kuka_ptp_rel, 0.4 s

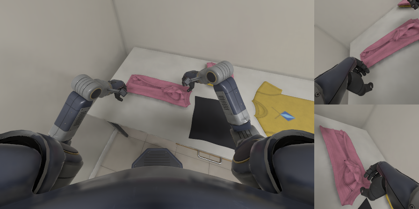R joints 50 43 -62 111 37 -88 13, 488 -172 933, 0 0 -100, 95 32 0, 30, tips 15 24 124, 21 69 125, 4 69 125, -12 69 121, -28 71 109. L joints 66 44 -77 125 35 -90 26, 427 190 933, 1 0 -100, -98 19 -1, 29, tips 15 -24 124, 21 -69 125, 4 -69 125, -12 -69 121, -28 -71 109. Torso joints 566. Base. Head 0 60. Camera 98 1 1410, 50 0 -87, 0 -100 0

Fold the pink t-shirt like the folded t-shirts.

R: PTP_REL {A1 -0.19, A2 0.06, A3 -0.05, A4 0.15, A5 -0.15, A6 -0.14, A7 0.26}
R: GRIP(29.6)
L: PTP_REL {A1 0.43, A2 -0.11, A3 -0.05, A4 0.09, A5 0.15, A6 0.12, A7 -0.28}
L: GRIP(29.8)
SET_base({forward -3.6, left -61.3, turn_left 9.00})
